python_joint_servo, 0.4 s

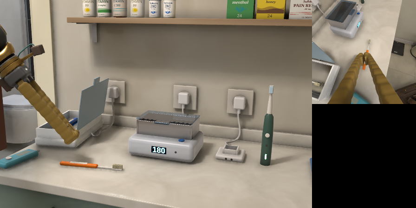R joints -51 23 118 -62 39 -68, 658 498 92, 59 -15 -79, -19 -98 4, 0. Camera 582 -463 399, 31 92 -23, 95 -31 1
arm.servo_j([-0.895, 0.396, 2.063, -1.086, 0.683, -1.190])
arm.gripper.move(0.000)

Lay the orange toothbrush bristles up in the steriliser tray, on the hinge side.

arm.servo_j([-0.898, 0.407, 2.063, -1.113, 0.702, -1.144])
arm.gripper.move(0.034)
